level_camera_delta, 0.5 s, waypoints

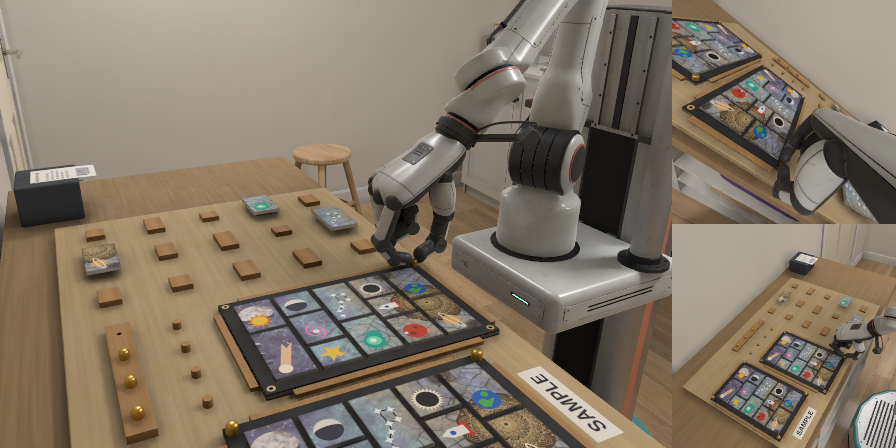R 111 416 830, 0 100 0, -91 0 -41, 0, tips 23 52 155, 26 79 157, 9 63 89, -14 61 80, -31 59 72. Base. Camera 442, 0 39 92, 100 0 0

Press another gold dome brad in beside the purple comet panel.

R500499499500500500503t500497500i500506499m500499509r500498504l501498505 B500500500
